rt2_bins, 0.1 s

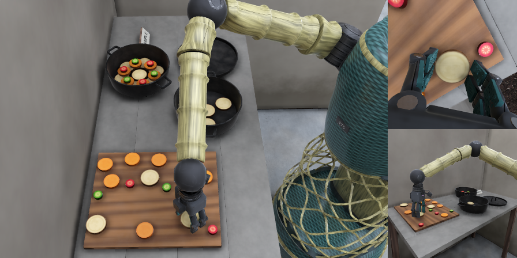R 763 48 872, 0 0 -100, -22 98 0, 61. Base. Camera 993 575 1993, -26 -57 -78, -91 42 0

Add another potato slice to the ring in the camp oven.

0 128 128 129 128 128 128 116 128 128 128
